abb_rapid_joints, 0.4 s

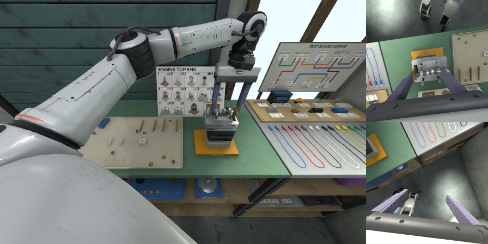R joints -27 129 46 102 -54 93 -142, 405 -302 298, 0 0 -100, 0 -100 0, 128. L joints 104 18 -91 62 -80 99 -101, 567 130 219, 0 0 -100, -57 82 0, 87. Torso joints 389. Base. Head 34 42. Camera 140 47 505, 62 42 -67, 56 -83 0
T_ROB_R: MoveAbsJ [-27.4,129.3,45.7,102.3,-54.0,92.6,-142.4], vmax, fine, tool0;
T_ROB_R: g_MoveTo 128.0;
T_ROB_L: MoveAbsJ [104.2,18.5,-91.5,62.0,-79.6,99.1,-101.3], vmax, fine, tool0;
T_ROB_L: g_MoveTo 86.7;
Set_torso [389.3];
Set_base [0.0,0.0,0.0];
Set_head [34.0,41.9];

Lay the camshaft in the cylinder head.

T_ROB_R: MoveAbsJ [-27.3,129.2,45.7,102.4,-54.0,92.7,-142.4], vmax, fine, tool0;
T_ROB_L: MoveAbsJ [102.8,19.6,-91.7,64.3,-80.3,97.2,-100.7], vmax, fine, tool0;
T_ROB_L: g_MoveTo 76.7;
Set_base [0.1,0.1,0.0];
